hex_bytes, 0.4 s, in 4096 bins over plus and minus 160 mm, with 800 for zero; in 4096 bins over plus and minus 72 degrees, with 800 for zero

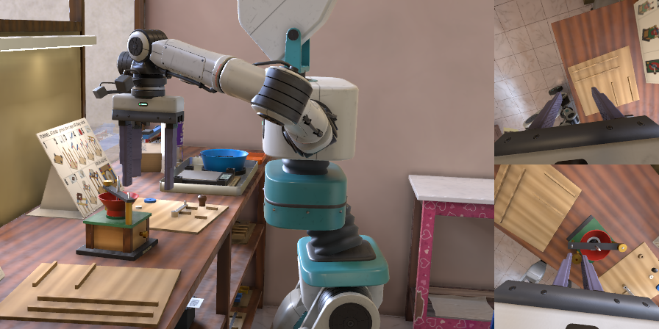R -267 355 1711, 1 100 0, -40 0 92, 24. L -183 299 1344, 0 100 0, -97 0 25, 75. Base. Camera 573, 1 19 98, 100 -3 0

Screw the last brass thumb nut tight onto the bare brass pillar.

8B87539357FE7FF76CEB88008008008008008006AA800800800
